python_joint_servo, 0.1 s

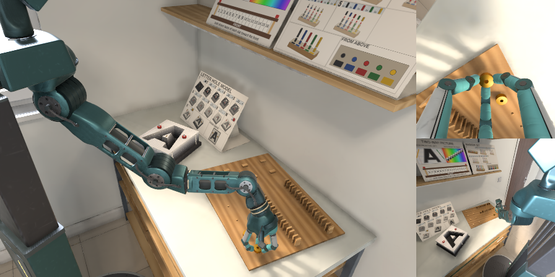R joints 61 42 51 -23 -61 -142, 330 -523 880, 0 0 -100, 6 100 0, 20, tips 0 -20 152, 20 12 152, -10 6 152. Torso joints 724. Base. Camera -273 -758 1713, 67 49 -55, 60 -80 1
arm.servo_j([1.058, 0.737, 0.898, -0.409, -1.059, -2.478])
arm.gripper.move(0.020)
arm.move_thumb(0.000, -0.020, 0.152)
arm.move_index(0.020, 0.012, 0.152)
arm.move_middle(-0.010, 0.006, 0.152)
torso.move(0.724)
base.move(0.000, 0.000, 0.000)

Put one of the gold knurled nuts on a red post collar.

arm.servo_j([1.058, 0.739, 0.971, -0.393, -1.128, -2.512])
arm.gripper.move(0.005)
arm.move_thumb(0.000, -0.009, 0.147)
arm.move_index(0.005, 0.002, 0.145)
arm.move_middle(0.002, -0.001, 0.145)
